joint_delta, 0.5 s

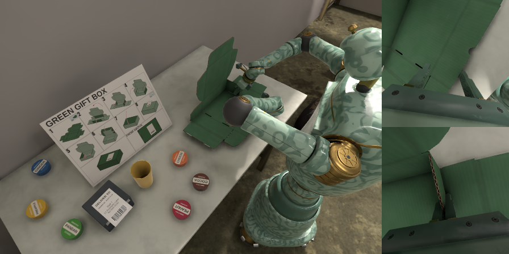R joints 82 51 -96 107 -145 77 52, 515 -241 920, 37 1 -93, -14 -99 -7, 3. L joints 110 6 -120 124 -143 73 26, 367 -26 968, 39 -19 -90, -92 -13 -37, 70. Torso joints 364. Base. Camera 244 724 1835, 32 -53 -79, -86 -50 -1

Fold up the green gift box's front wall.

R476530530502541445498497 L491483466449534438383500 B500500500
